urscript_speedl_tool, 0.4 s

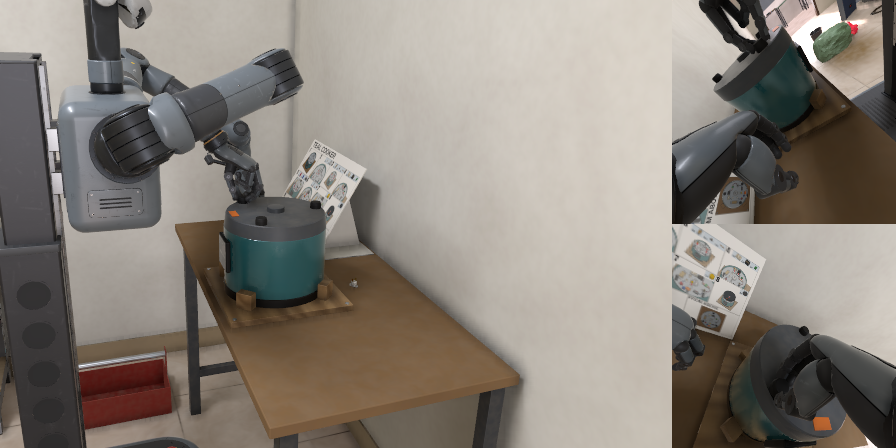R -214 448 1483, 0 100 1, 100 0 -3, 16, tips 11 30 122, 25 63 124, 6 63 124, -14 42 57. L -229 568 1664, 1 100 1, -52 0 85, 29, tips 17 -24 123, 26 -70 125, 6 -69 124, -13 -40 67. Base. Camera 682, 1 33 94, 100 -5 0

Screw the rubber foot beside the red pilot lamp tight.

speedl(in_tool([0.000, 0.000, 0.000, 0.00, 0.00, 0.00]), a=5) # right
rq_move(207) # right
set_thumb([-0.025, -0.090, 0.039]) # right
set_index([0.003, 0.040, 0.015]) # right
set_middle([0.000, 0.037, 0.017]) # right
set_ring([0.000, 0.000, 0.000]) # right
speedl(in_tool([0.000, 0.000, 0.000, 0.00, 0.00, 0.00]), a=5) # left
rq_move(177) # left
set_thumb([0.000, 0.000, 0.000]) # left
set_index([0.000, 0.000, 0.000]) # left
set_middle([0.000, 0.000, 0.000]) # left
set_ring([0.000, 0.000, 0.000]) # left
set_base([0.000, 0.000, 0.000])
